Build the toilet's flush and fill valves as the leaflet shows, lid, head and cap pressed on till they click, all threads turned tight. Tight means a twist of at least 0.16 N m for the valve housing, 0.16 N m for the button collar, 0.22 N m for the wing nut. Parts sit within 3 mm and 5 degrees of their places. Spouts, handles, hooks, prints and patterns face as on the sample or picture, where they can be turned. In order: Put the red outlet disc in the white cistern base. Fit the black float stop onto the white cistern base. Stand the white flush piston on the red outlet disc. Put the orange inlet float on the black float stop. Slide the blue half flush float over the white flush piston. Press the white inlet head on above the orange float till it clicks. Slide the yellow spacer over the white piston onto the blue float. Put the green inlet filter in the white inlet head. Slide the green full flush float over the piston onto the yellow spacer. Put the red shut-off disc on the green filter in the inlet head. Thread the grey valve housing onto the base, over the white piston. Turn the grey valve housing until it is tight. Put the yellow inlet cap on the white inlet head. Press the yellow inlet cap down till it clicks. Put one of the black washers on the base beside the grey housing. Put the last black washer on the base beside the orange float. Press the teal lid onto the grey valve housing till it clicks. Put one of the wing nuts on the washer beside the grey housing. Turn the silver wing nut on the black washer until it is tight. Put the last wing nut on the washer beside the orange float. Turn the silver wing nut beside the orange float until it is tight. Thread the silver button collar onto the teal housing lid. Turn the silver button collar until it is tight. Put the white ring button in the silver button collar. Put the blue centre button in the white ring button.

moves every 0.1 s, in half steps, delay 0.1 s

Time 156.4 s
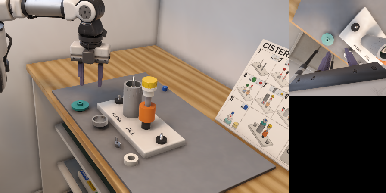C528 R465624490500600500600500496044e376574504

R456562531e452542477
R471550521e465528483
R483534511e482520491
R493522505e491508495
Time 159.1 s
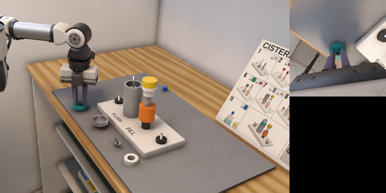C528 R458642495500600500600500496018e368584500

R516448496
R529430491
R545418487
R556416483
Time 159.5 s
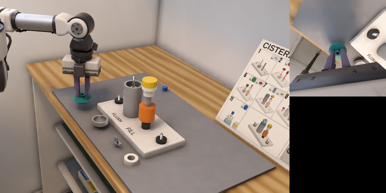C528 R462630494500600500600500496018e374577503

R564418482
R568424481
R574426479
R576430478
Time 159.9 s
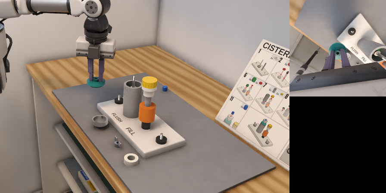C528 R475614490500600500600500496018e390566508

R579434476
R580444478
R578452478
R568468481
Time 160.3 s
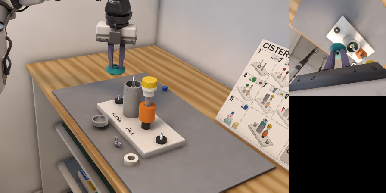C528 R491601486500600500600500497018e408558509

R554488484
R537506488
R519514495
R506512499
